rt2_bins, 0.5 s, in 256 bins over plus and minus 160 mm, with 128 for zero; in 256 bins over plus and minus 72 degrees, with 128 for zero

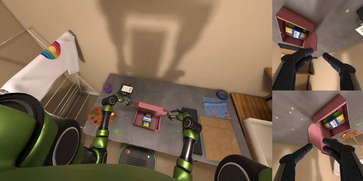R 464 -198 979, 35 57 -74, -80 60 9, 26, tips 0 -22 145, 12 22 146, -12 21 147. L 516 158 976, 27 -65 -71, 93 38 1, 26, tips 0 22 145, 12 -21 147, -12 -21 147. Base. Camera 101 15 1785, 54 12 -83, 21 -98 0

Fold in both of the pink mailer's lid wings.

0 135 122 127 128 124 132 201 128 128 128 128 128 128 128 128 128 128 128 128 128 128 128 202 128 128 128 128 128 128 128 128 128 128 128 128
